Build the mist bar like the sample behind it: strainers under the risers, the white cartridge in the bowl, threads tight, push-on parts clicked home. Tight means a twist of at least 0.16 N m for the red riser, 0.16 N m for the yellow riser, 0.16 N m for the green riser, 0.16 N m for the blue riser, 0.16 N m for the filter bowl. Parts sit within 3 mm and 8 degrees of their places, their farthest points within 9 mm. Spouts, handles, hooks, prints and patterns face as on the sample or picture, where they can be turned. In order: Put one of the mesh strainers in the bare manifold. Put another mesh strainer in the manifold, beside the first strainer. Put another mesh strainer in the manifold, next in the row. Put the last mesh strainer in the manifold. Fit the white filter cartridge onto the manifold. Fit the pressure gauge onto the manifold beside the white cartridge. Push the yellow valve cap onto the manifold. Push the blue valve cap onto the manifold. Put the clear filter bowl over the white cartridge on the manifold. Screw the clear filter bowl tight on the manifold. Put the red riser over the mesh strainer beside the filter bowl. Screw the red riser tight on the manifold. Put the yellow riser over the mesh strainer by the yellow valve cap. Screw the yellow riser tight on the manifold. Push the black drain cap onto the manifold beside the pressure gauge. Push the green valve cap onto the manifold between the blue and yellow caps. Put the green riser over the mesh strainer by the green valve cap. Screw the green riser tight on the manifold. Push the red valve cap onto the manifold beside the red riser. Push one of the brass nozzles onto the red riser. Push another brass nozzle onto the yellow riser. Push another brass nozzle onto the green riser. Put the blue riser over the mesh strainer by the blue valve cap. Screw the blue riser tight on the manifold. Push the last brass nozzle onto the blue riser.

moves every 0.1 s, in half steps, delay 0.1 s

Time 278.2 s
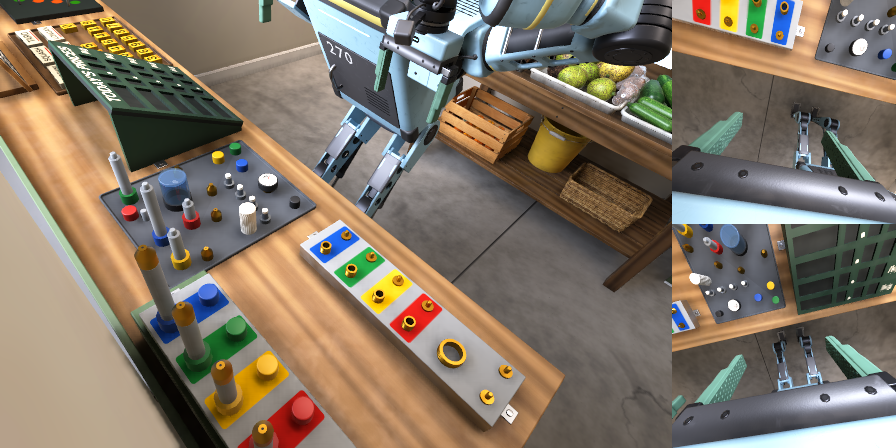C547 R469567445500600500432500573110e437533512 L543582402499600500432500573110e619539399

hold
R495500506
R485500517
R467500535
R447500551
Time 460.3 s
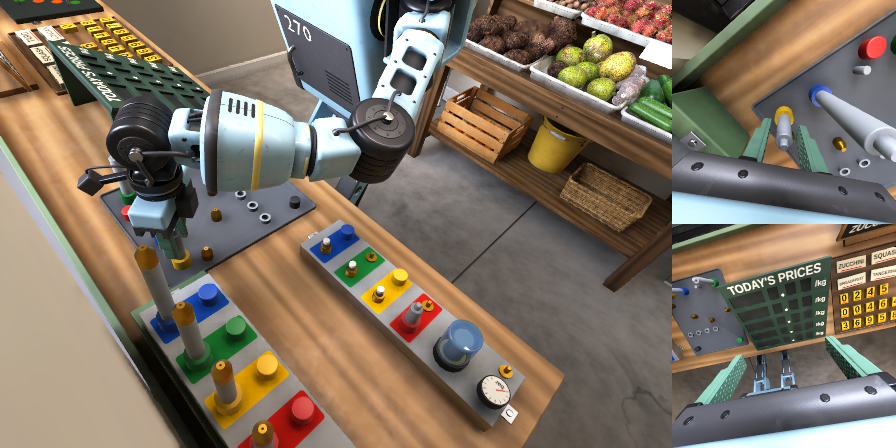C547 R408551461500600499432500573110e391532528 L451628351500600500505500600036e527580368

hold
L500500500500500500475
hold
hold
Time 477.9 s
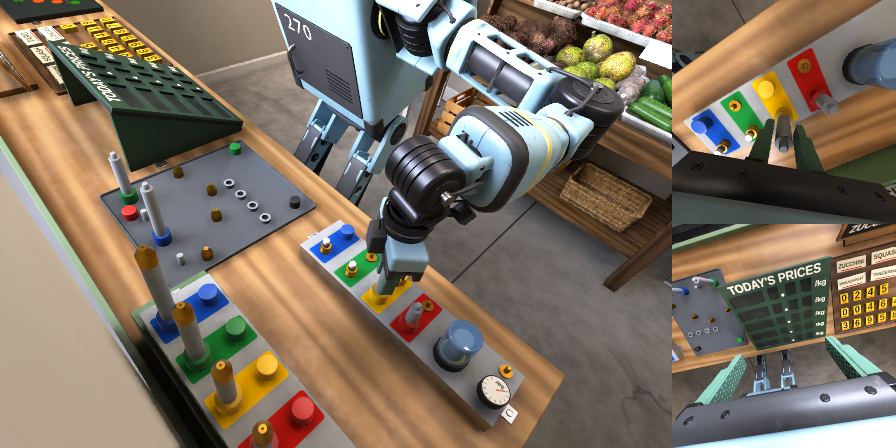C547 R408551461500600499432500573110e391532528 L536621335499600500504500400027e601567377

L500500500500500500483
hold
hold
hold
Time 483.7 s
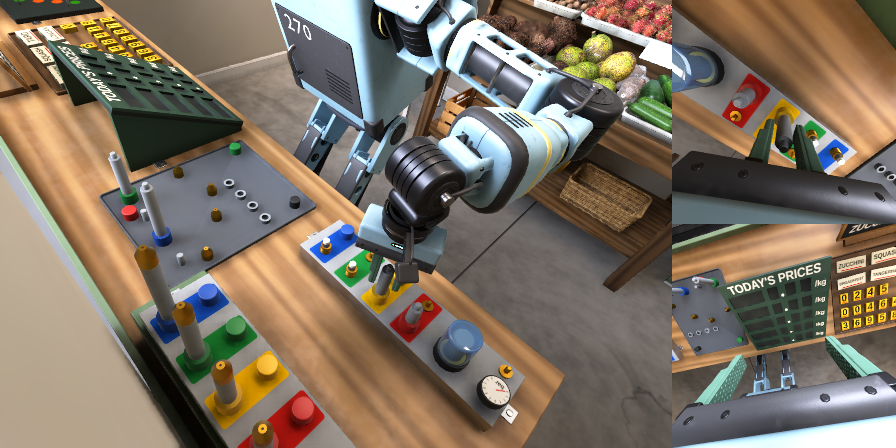C547 R408551461500600499432500573110e391532528 L536621335499600500404499527027e601567377

L500500500500390500500
L500500500500390500500e501492498
L500500500500390500500
L500498500498390499500
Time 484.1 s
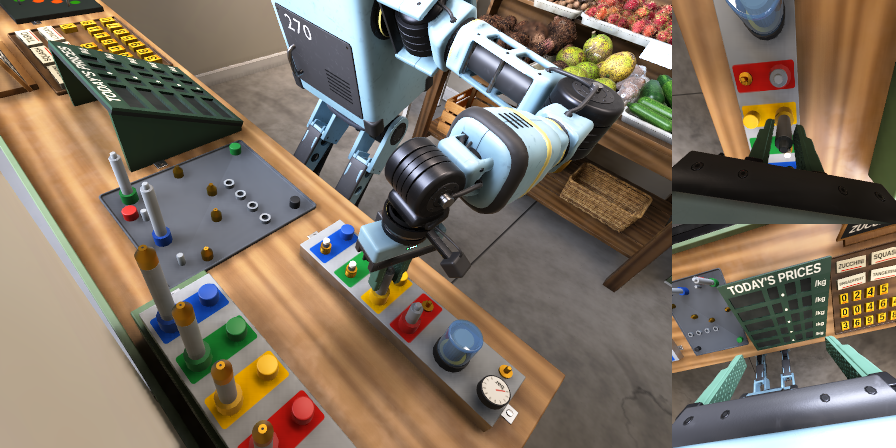C547 R408551461500600499432500573110e391532528 L536621335499600500420499440027e601566377

L500502500500390500500
L500500500500394500500
L500500500500406500500
L500500500498424499500
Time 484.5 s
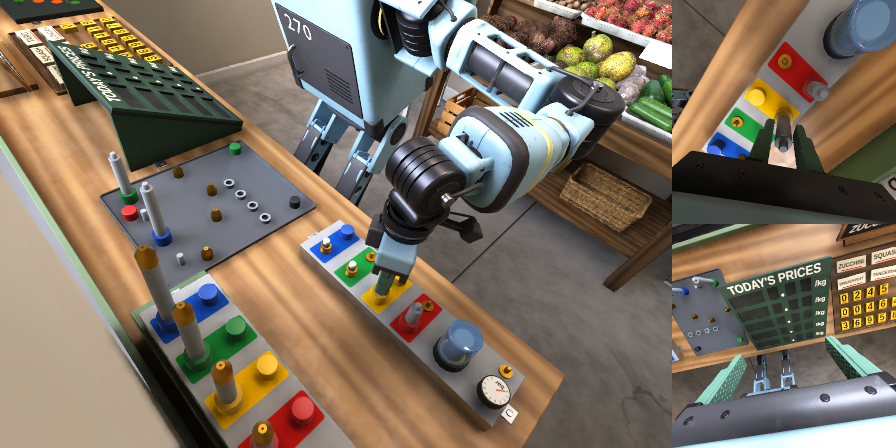C547 R408551461500600499432500573110e391532528 L536621335499600500484500401027e601567377

L500500500498456499500
L500500500500486500500
hold
L500500500500500500483
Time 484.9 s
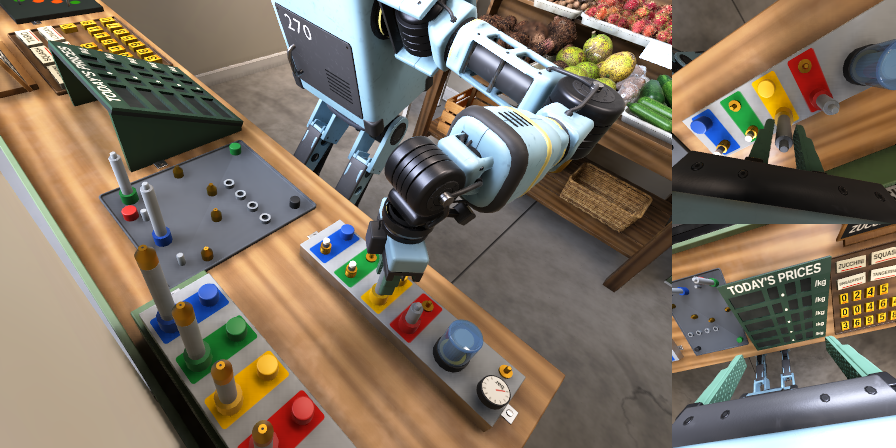C547 R408551461500600499432500573110e391532528 L536621335499600500503500400027e601567377

L500500500500500500500
hold
hold
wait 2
L500500500500528500500
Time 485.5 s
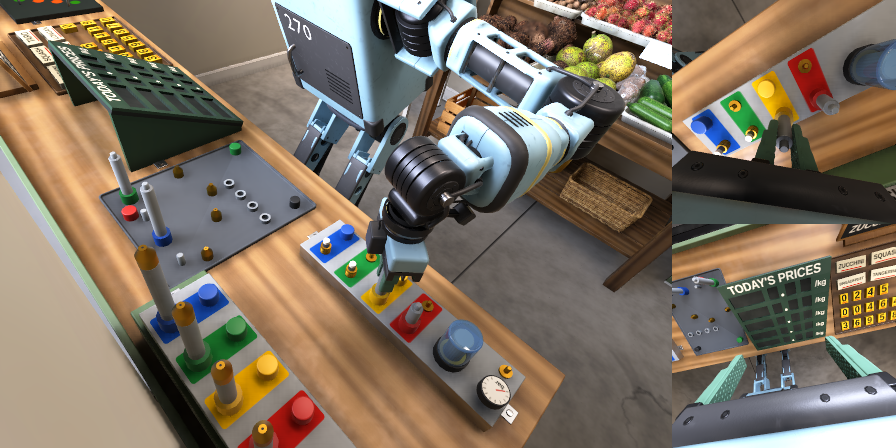C547 R408551461500600499432500573110e391532528 L536621335499600500503500400018e601567377

L500500500500558500500
L500500500500582500500
L500500500500596500500
L500500500500604500500
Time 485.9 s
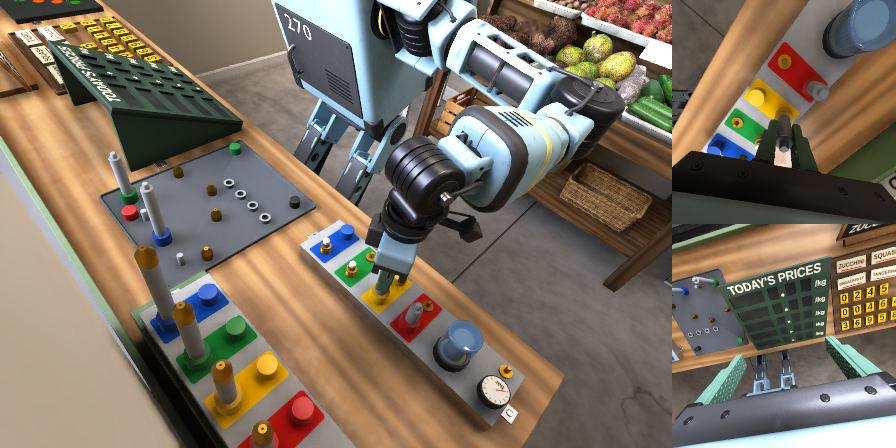C547 R408551461500600499432500573110e391532528 L536621335499600500450499413018e601567377

L500500500502604501500
L500500500502604501500
L500500500500604500500
L500500500500604500500
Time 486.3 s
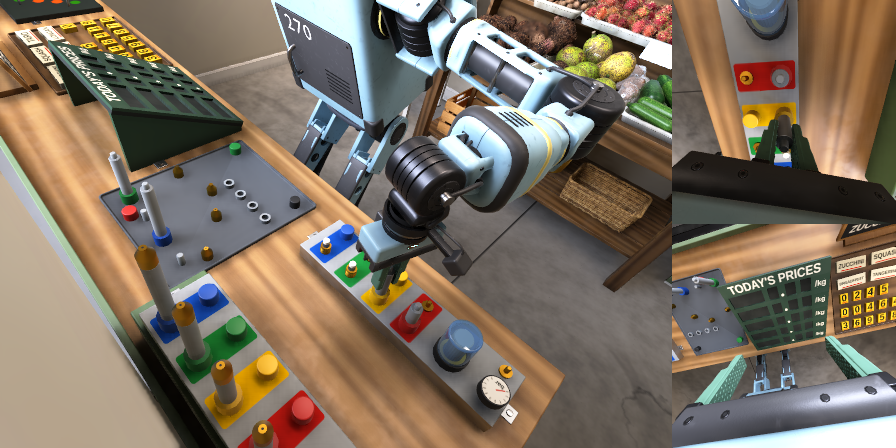C547 R408551461500600499432500573110e391532528 L536621335499600500404499472018e601567377

L500500500501604498500
L500500500501604498500
L500500500500606500500
L500500500500606500500
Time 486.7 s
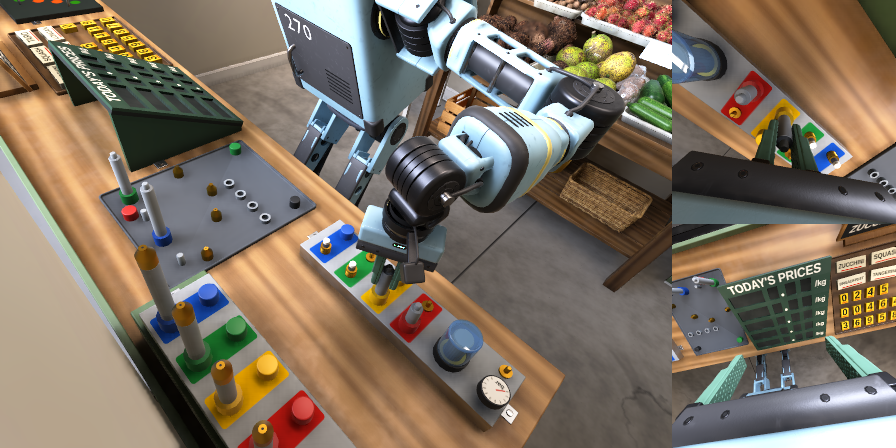C547 R408551461500600499432500573110e391532528 L536621335499600500412499547018e601567377

L500500500501604498500
L500500500501604498500
L500500500501604498500
L500500500501604498500
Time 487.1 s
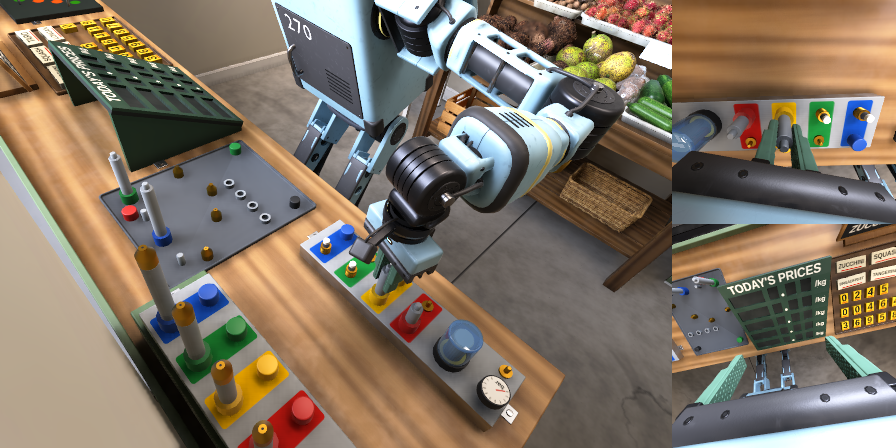C547 R408551461500600499432500573110e391532528 L536621335499600500470500595018e601567377

L500500500501604498500
L500500500501604498500e501494498
L500500500500604500500
L500500500500606500500
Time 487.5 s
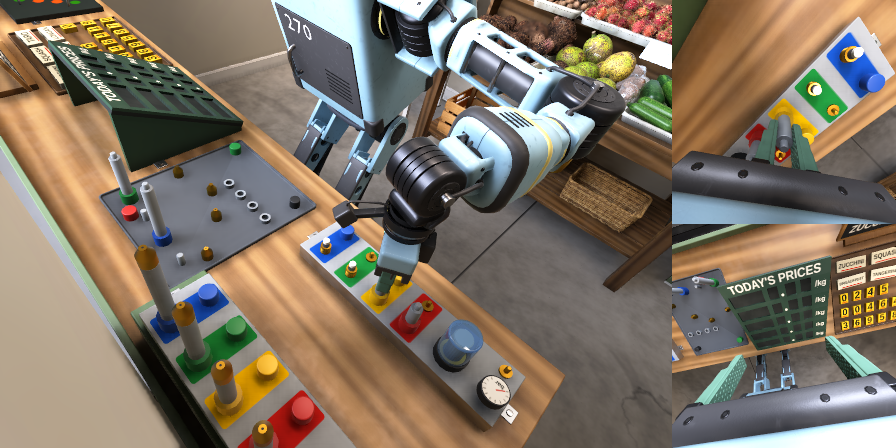C547 R408551461500600499432500573110e391532528 L536621335499600500544500590018e601566377

L500500500500606500500
L500500500500604500500
L500500500500600500500
L500500500500590500500
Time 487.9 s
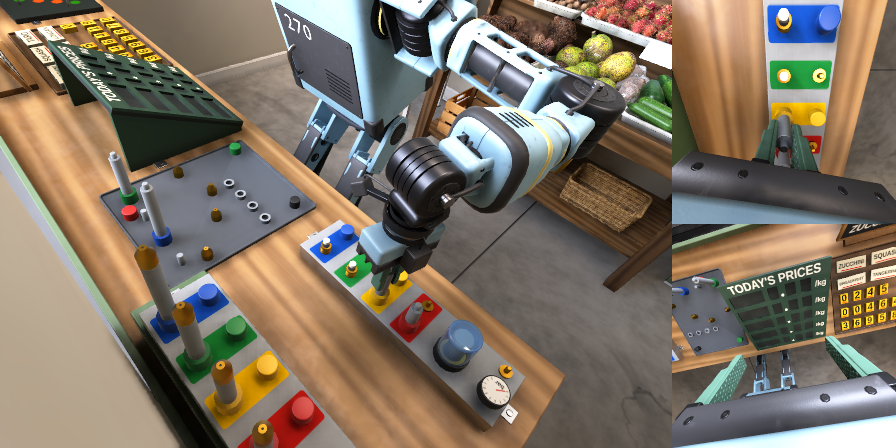C547 R408551461500600499432500573110e391532528 L536622335499600500591501542018e601566377

L500500500500574500500
L500500500500554500500
L500500500500538500500
L500500500500522500500
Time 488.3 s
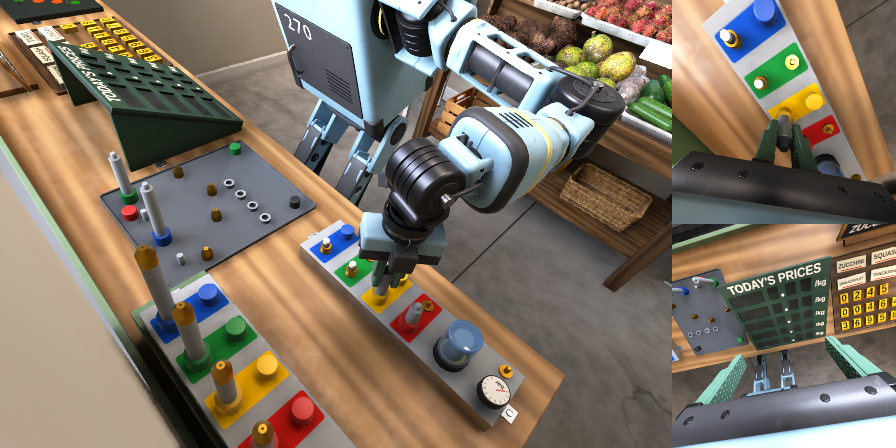C547 R408551461500600499432500573110e391532528 L536622335499600500600501492018e601567377

hold
hold
L500500500500512500500
L500500500500522500500
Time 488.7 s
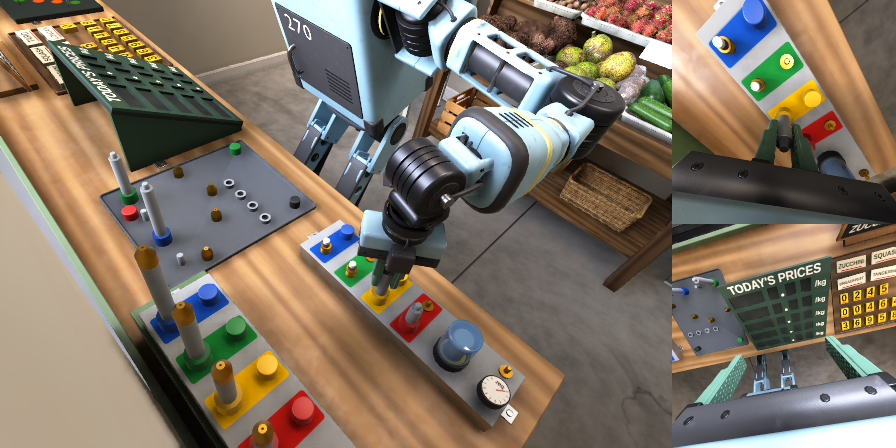C547 R408551461500600499432500573110e391532528 L536622335499600500599501486018e601567377

L500500500500518500500
hold
hold
L500500500500502500512
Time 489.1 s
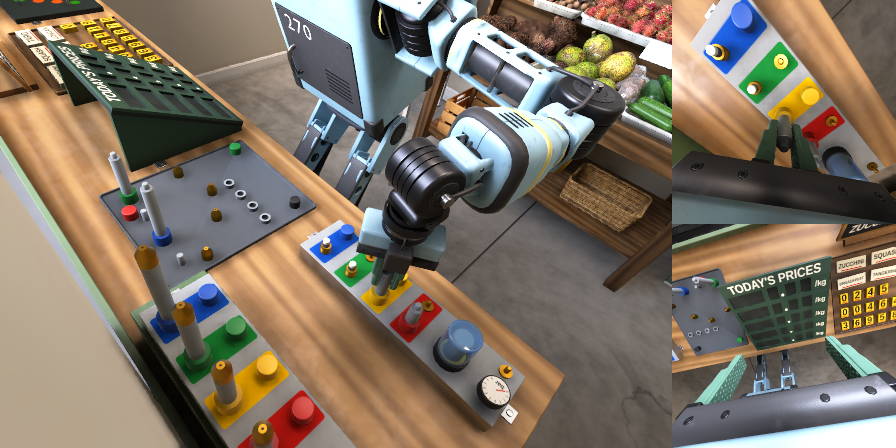C547 R408551461500600499432500573110e391532528 L536622335499600500598501479018e601567377

hold
hold
hold
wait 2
L500486500
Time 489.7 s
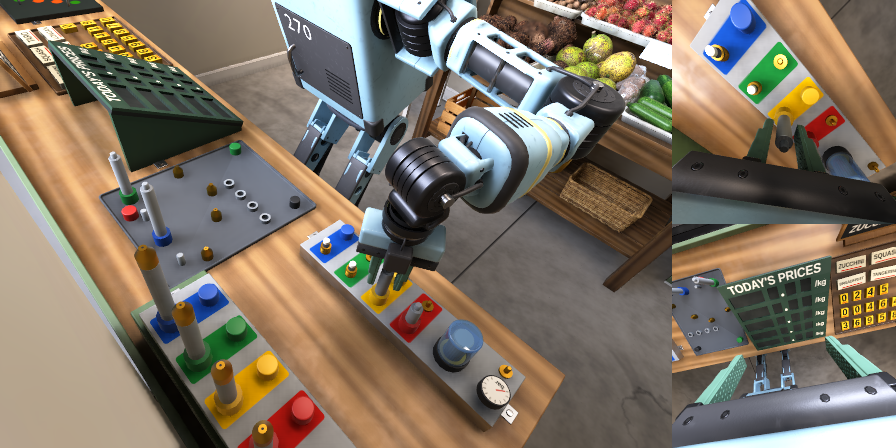C547 R408551461500600499432500573110e391532528 L536622335499600500597501478030e601567377

L500472500
L500452500
L501442503
L503452517500496500500
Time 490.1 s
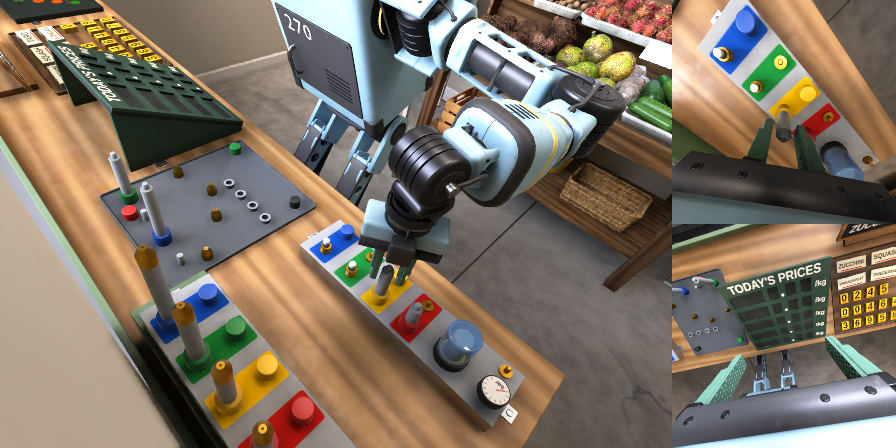C547 R408551461500600499432500573110e391532528 L536616335499600500597501478030e601566377

L505474539500490500507
L503494569500482500500
L495510592500476500500
L481522598501472498500
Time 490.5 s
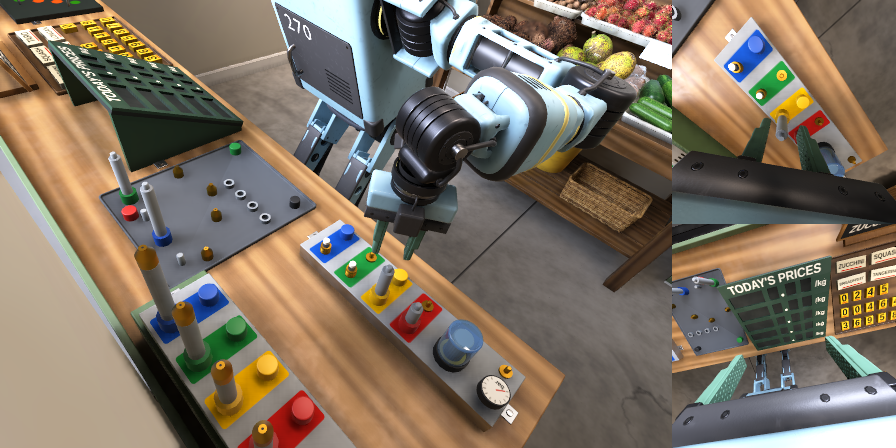C547 R408551461500600499432500573110e391532528 L537610346499600500599501487037e607561381

L463530594502470501500
L447534585502468501500
L436536577500468500500
L428534571500468500500e441554461
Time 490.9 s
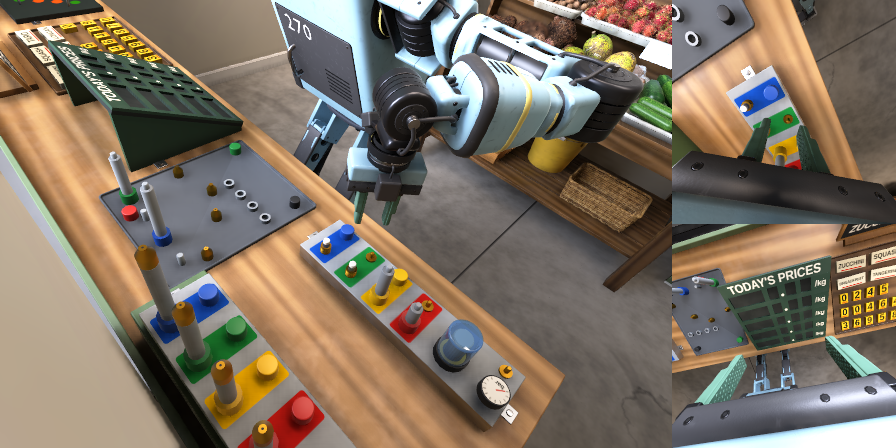C547 R408551461500600499432500573110e391532528 L528616365500600500600501510037e603565378

L423534566502470501500e426558460
L421534563500470500500e415558461
L421538563500470500500
L424540565500470500500
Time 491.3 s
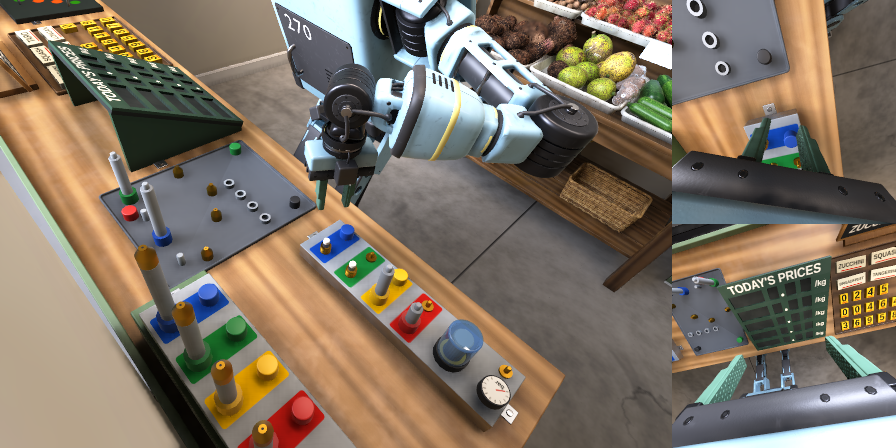C547 R408551461499600499432500573110e391532528 L512624379500600499595500532037e585578369

L433540565500472500500
L451534551500478500500
L472526533502486501500
L488518514502492501500
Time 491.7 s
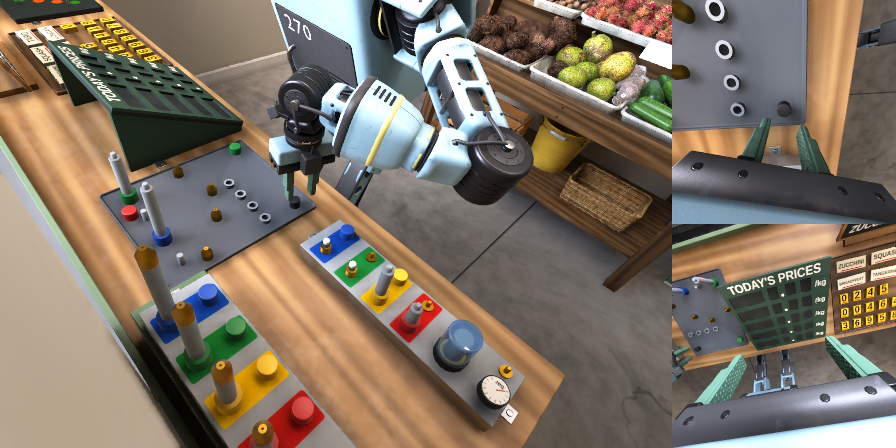C547 R408551461500600499432500573110e391532528 L499631391500600500588500548037e571588368

L497514505
L499510502
L500506500
hold
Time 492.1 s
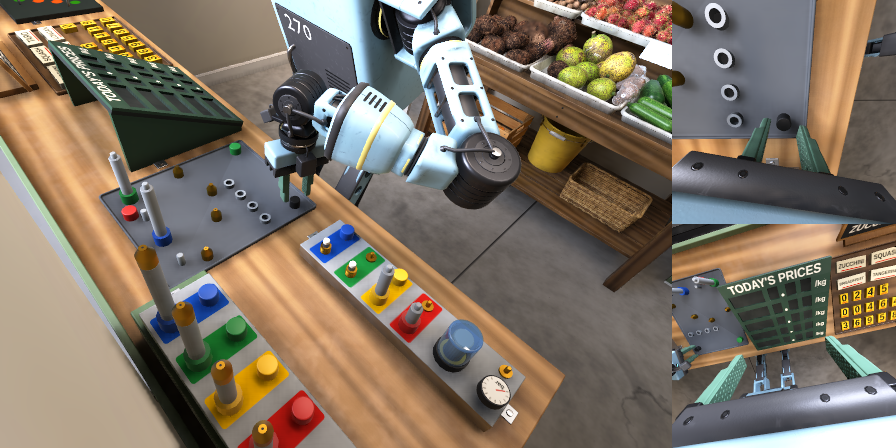C547 R408551461500600499432500573110e391532528 L498634392500600500586500550037e570589368

hold
hold
L500514500
L500524500
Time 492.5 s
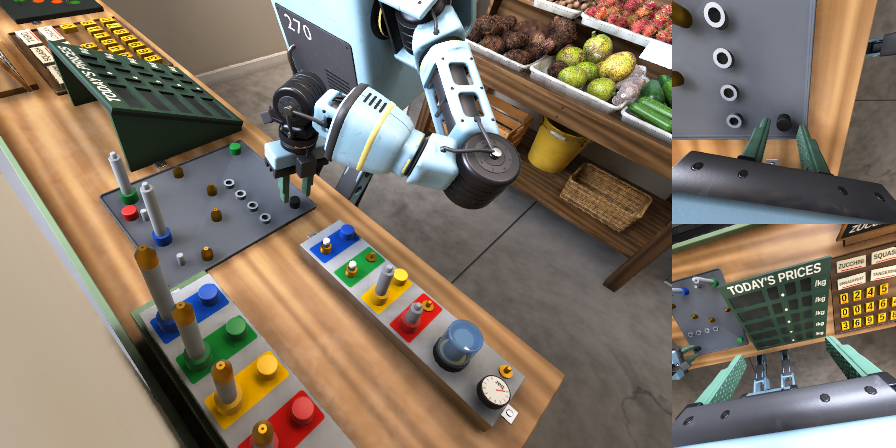C547 R408551461500600499432500573110e391532528 L498635392500600500587500550037e571590368

L500522500
L500512500
hold
L500502500
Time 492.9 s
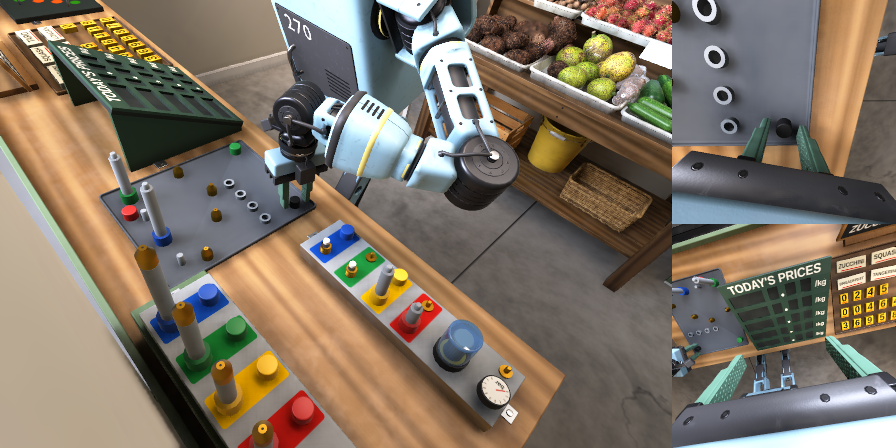C547 R408551461500600499432500573110e391532528 L498639392500600500587500550037e571591369

L501502498500500500475
hold
hold
hold
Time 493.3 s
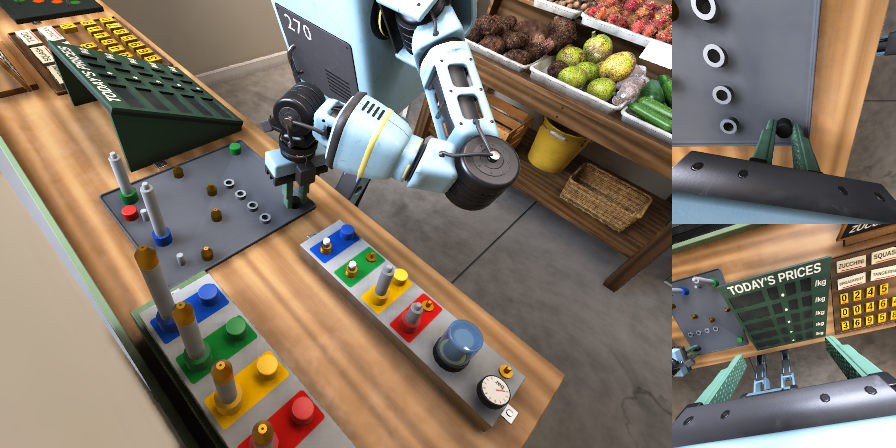C547 R408551461500600499432500573110e391532528 L498639392500600500587500550021e571591369

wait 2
L502486501
L505472498500498500500
L524456488499492502500
L546448476500486500500
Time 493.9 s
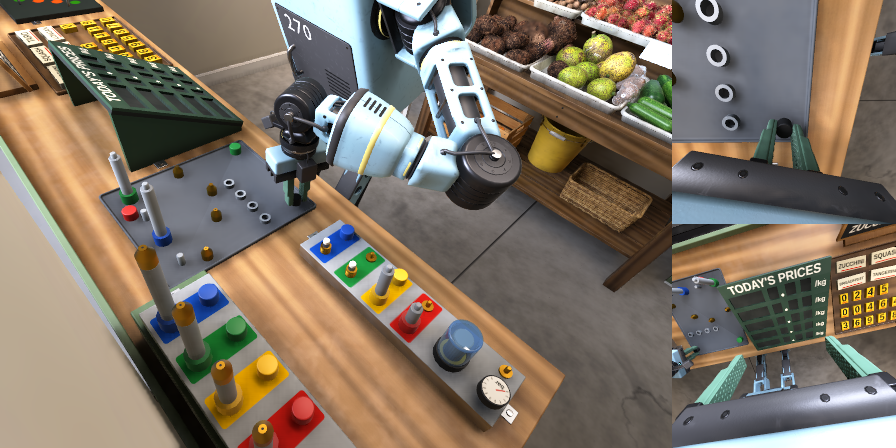C547 R408551461500600499432500573110e391532528 L499636392500600500586500551021e572590368

L568452463500480500500
L582462454500476500500
L587472448500474500500
L586478445500474500500
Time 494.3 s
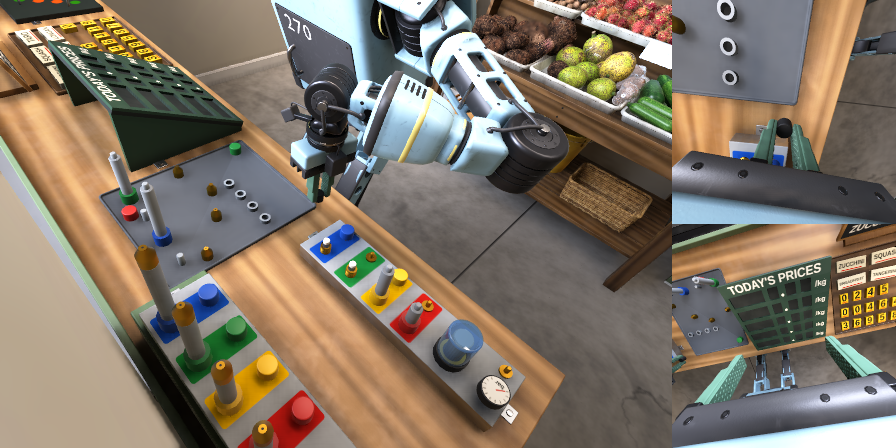C547 R408551461500600499432500573110e391532528 L512626385499600500578501562021e588578371

L586484441501472498500
L586486438501472498500
L583490435498472499500
L582492432498472499500e550444551
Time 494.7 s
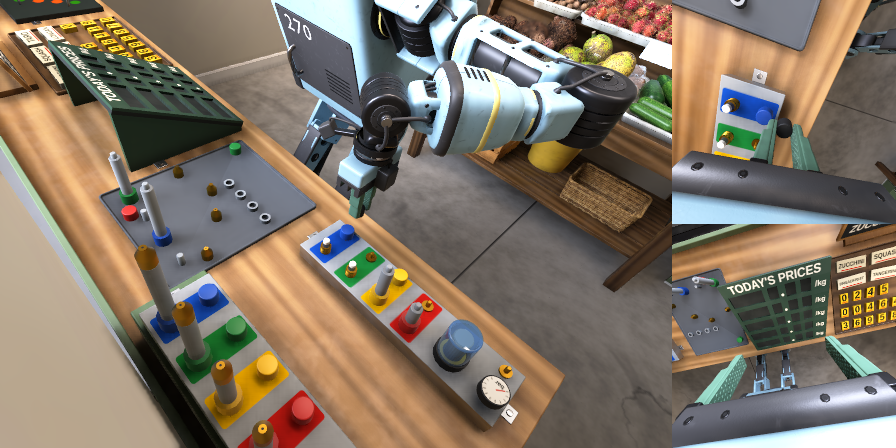C547 R408551461500600499432500573110e390532528 L533622371500600500562500578021e610557384

L579494428500470500500
L576496427500470500500
L574498426500472500500
L571498422498472499500
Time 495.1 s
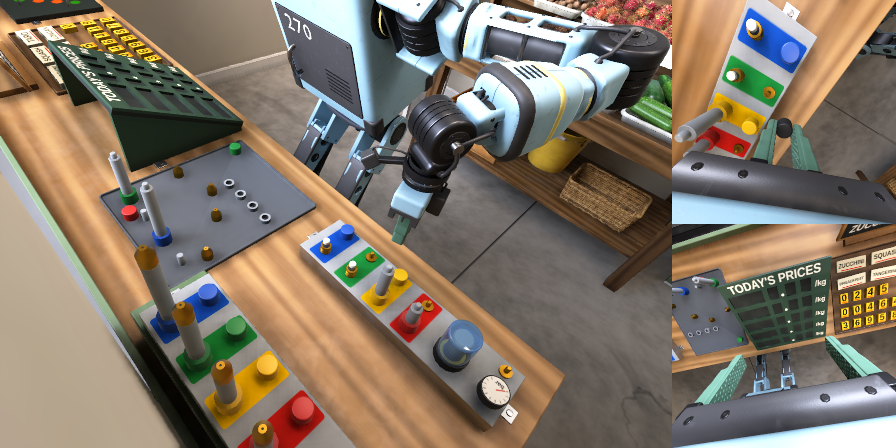C547 R408551461500600499432500573110e391532528 L549621356499600500544500590021e617550392

L569498418498472499500
L567498417498472499500
L562500415500470500500
L559502411500472500500e488524480
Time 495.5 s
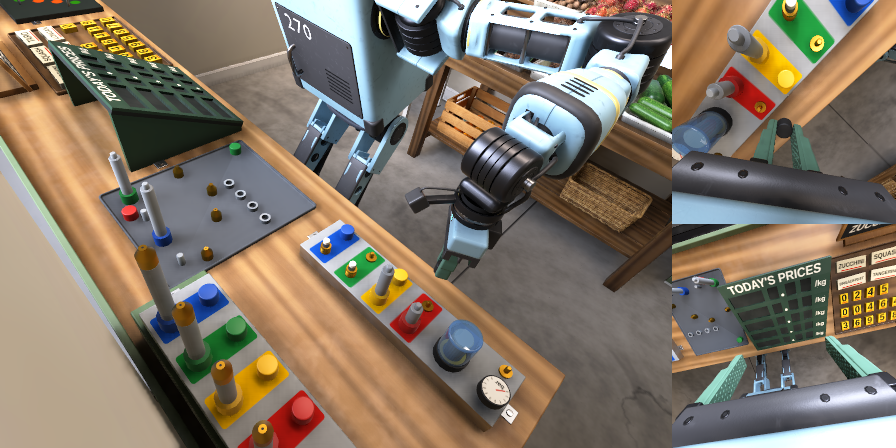C547 R408551461500600499432500573110e391532528 L564620338499600500524501597021e616549392

L557502410498472499500e485534477
L555504409498472499500e477534470
L551506409498472499500
L545510413498474499500
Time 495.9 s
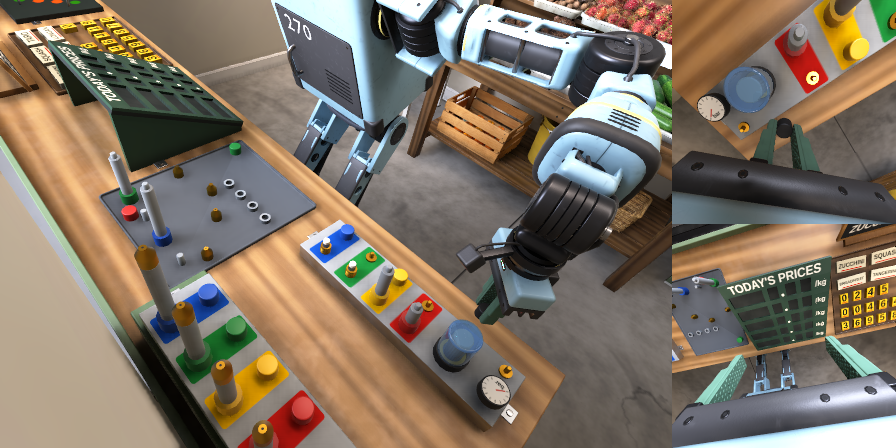C547 R408551461500600499432500573110e391532528 L575620321498600500505500600021e613555388

L532516433498480499500
L519520458500488500500
L508516480
L501512494
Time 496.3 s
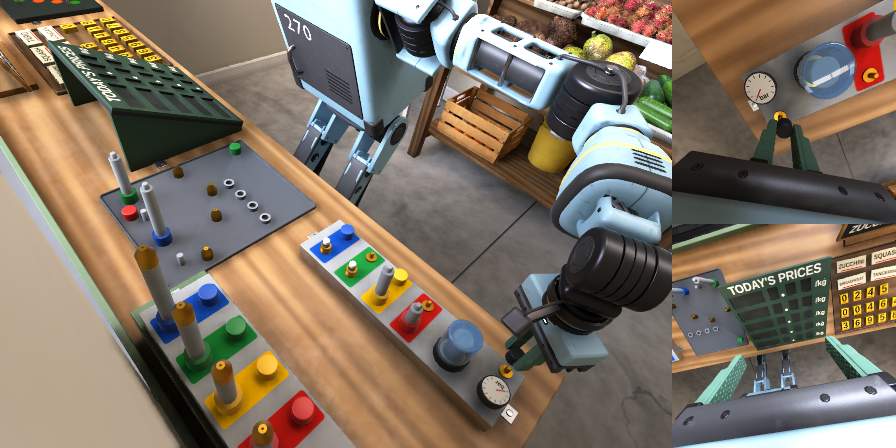C547 R408551461500600499432500573110e391532528 L583624306498600500490500599021e606563380

hold
L497506501
L500504500
hold
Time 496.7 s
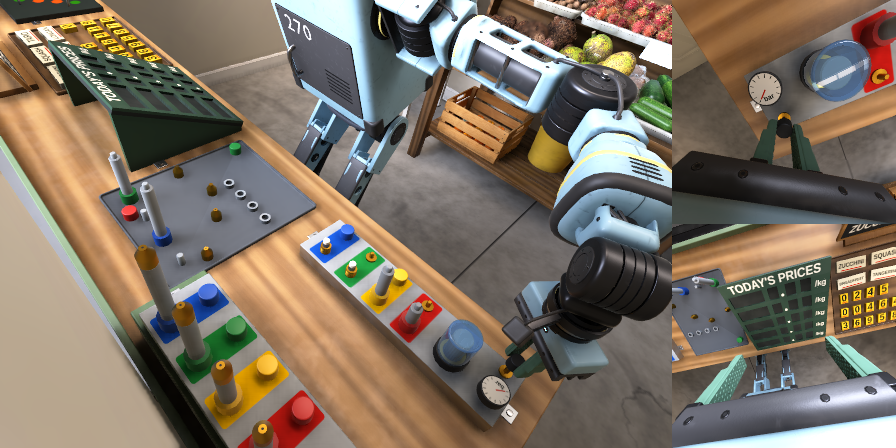C547 R408551461500600499432500573110e391532528 L583626306498600499490500600021e605563380

hold
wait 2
L500502500
L499504502
L499508502
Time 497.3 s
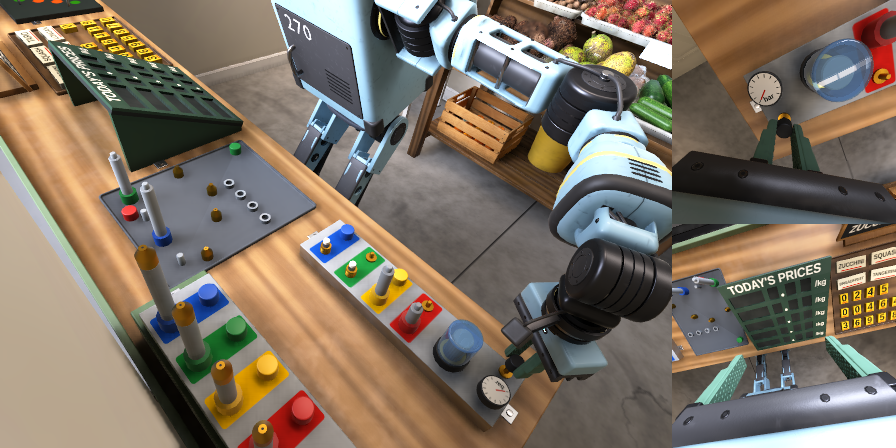C547 R408551461500600499432500573110e391532528 L583626306498600499490500600021e606563380

L500512500
L500512500
L500512500
L500514500
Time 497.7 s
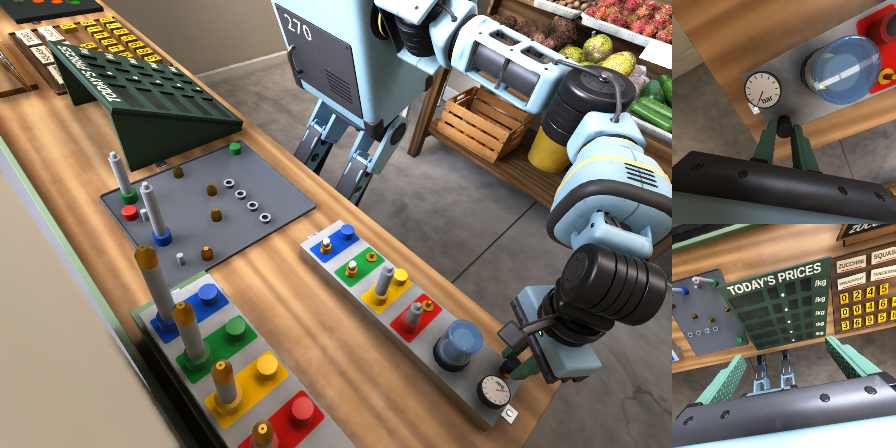C547 R408551461500600499432500573110e391532528 L583629306498600499490500600021e605564380

L500518500
L500520500
L500522500
L500524500
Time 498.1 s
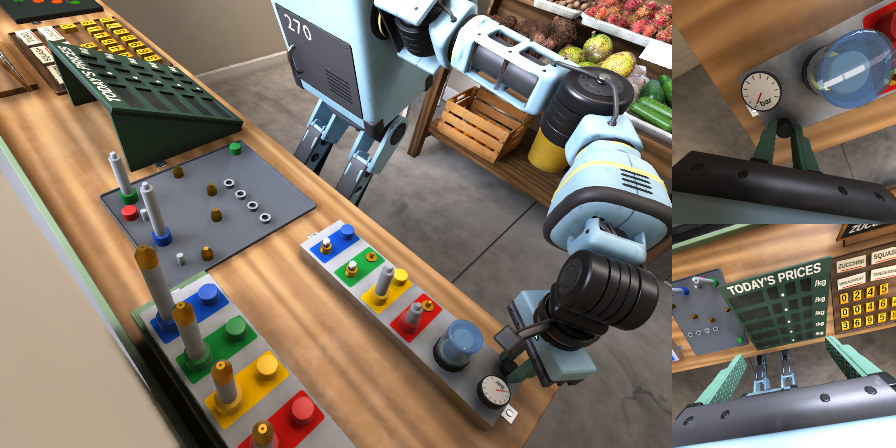C547 R408551462500600499432500573110e391532528 L583631306498600499490501599021e605564380

L500526500501500498500
hold
hold
hold
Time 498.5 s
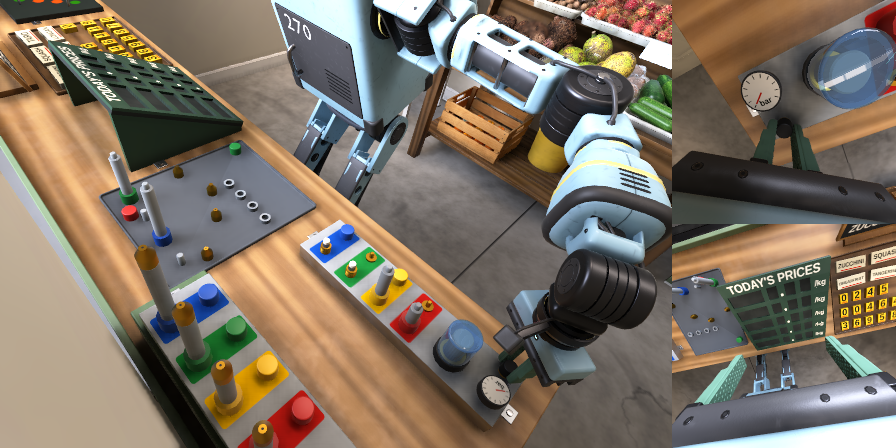C547 R408552462500600499432500573110e390532528 L583631306498600498490502599021e605564380

L500516500
L500510500
L500502500
L500496500
hold
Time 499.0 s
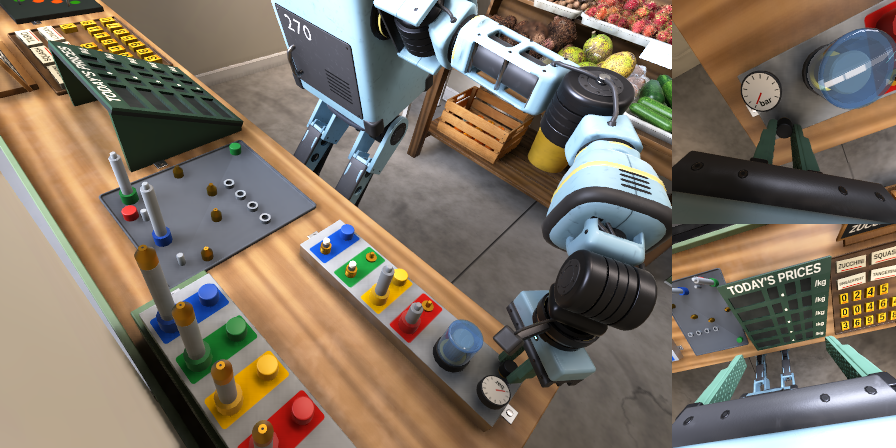C547 R408551461500600499432500573110e390532528 L583631306498600499490501599021e605564380

hold
hold
L500500500
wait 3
L500500500500500500511
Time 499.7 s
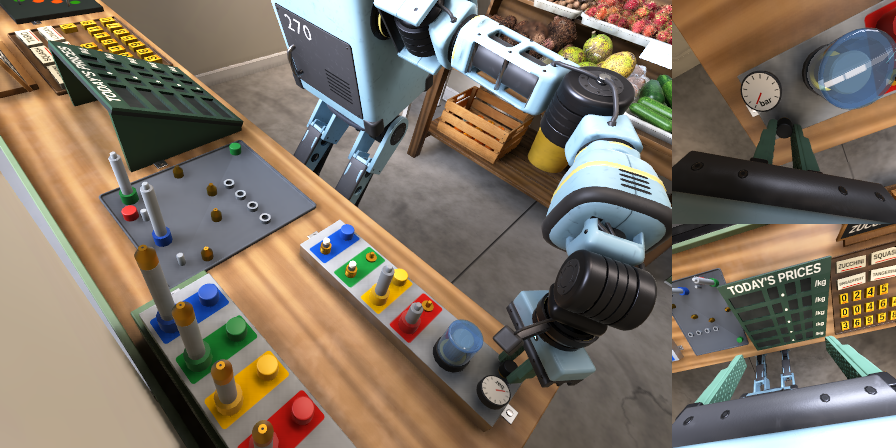C547 R408551461500600499432500573110e391532528 L583631306499600499490501599021e605564380

hold
hold
hold
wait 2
L499484502
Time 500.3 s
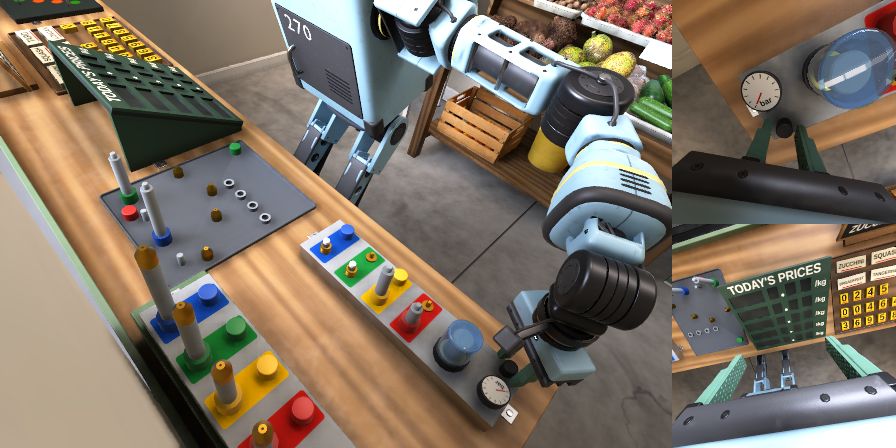C547 R408551461500600499432500573110e391532528 L583631306499600499490501599032e605564380

L497466501
L492442507
L485426517
L468422535500498500500
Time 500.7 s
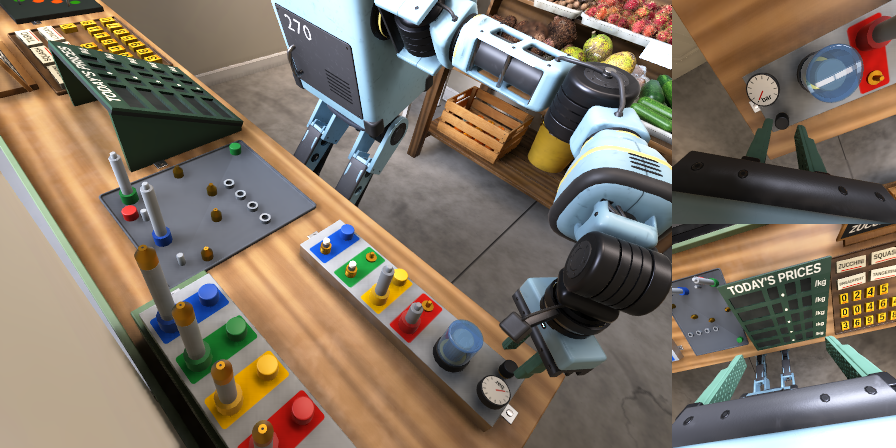C547 R408551461500600499432500573110e391532528 L581620308498600499490501599032e607561381

L450432553502496501510
L437452566502494501500
L430470572500494500500
L427488577500494500500
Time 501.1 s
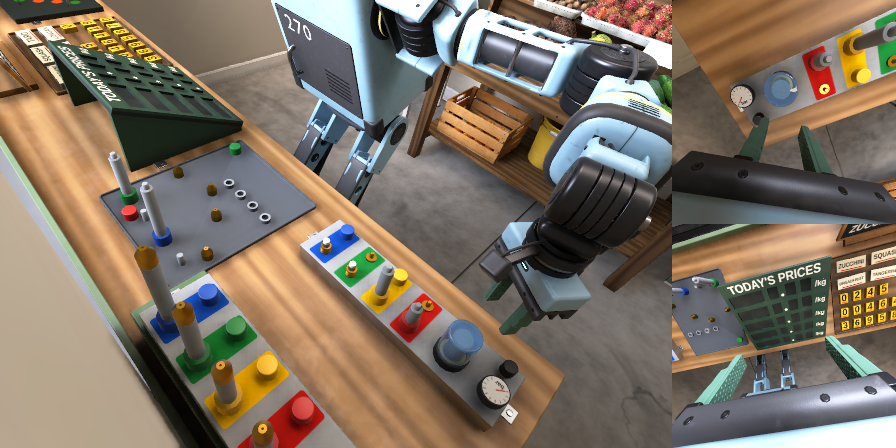C547 R408551461500600499432500573110e391532528 L569609321499600499486501599042e612555386

L426498579502496501500
L424506578502496501500
L424512578502494501500
L424514578502494501500
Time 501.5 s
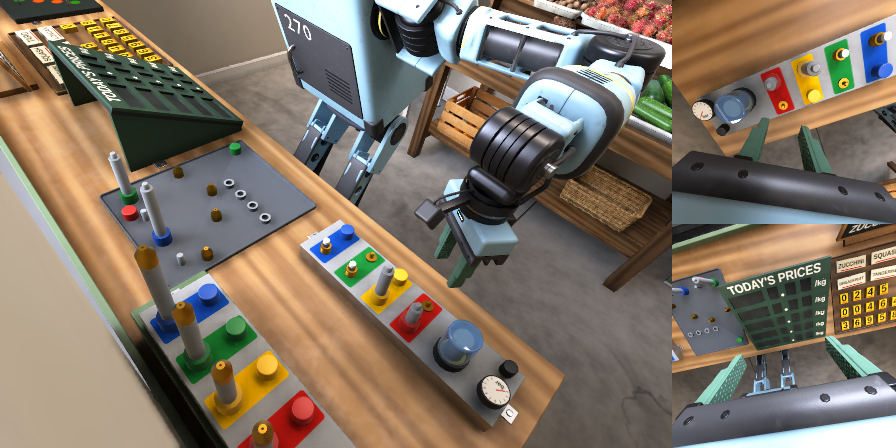C547 R408551461500600499432500573110e391532528 L553609338499600499483501598042e613553387

L424516578502494501500
L424518578502496501500
L424516578502496501500
L424516578502494501500
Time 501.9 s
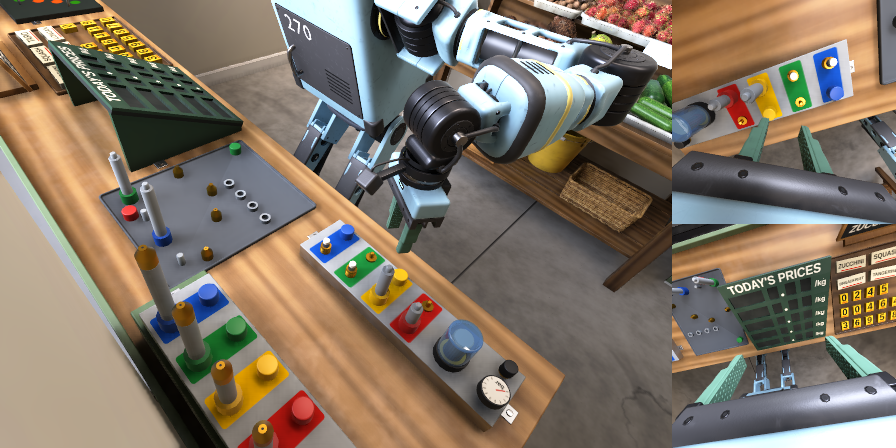C547 R408551461500600499432500573110e391532528 L537612354499600499479501598042e609558383

L427516577500494500500
L427516577500494500500
L425516576e433556459
L425516576502496501500
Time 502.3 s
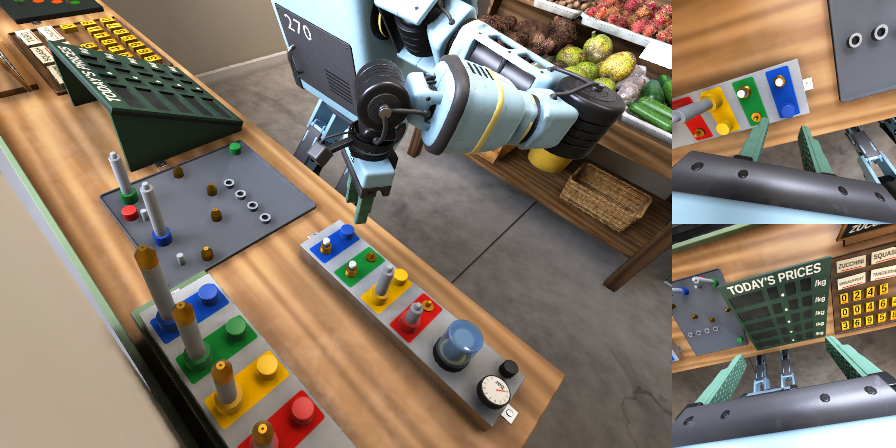C547 R408551461499600499432500573110e391532528 L521616371500600499475501597042e598570375

L425514576502494501500
L427516577502494501500
L427516577500494500500
L426518579500494500500e392542478
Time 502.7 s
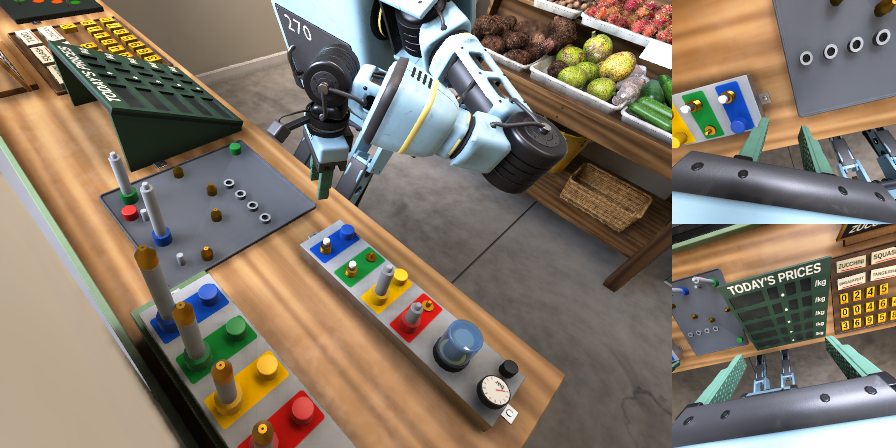C547 R408551461499600499432500573110e391532528 L507619385500600500472500596042e583579369

L424516578e391516480
L425516576502496501500e389494484
L427518577502494501500e389496493
L428518575500494500500e386498502
